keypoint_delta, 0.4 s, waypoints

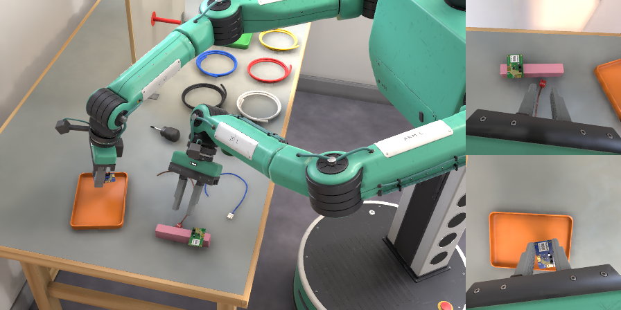R -293 1013 936, -22 97 -6, -27 0 96, 29. L -85 1026 857, -28 75 -60, -91 -1 41, 25. Camera 1070, 2 70 71, 100 -3 0

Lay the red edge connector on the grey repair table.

R500505500493500527508500471 L498502501505501497506500499
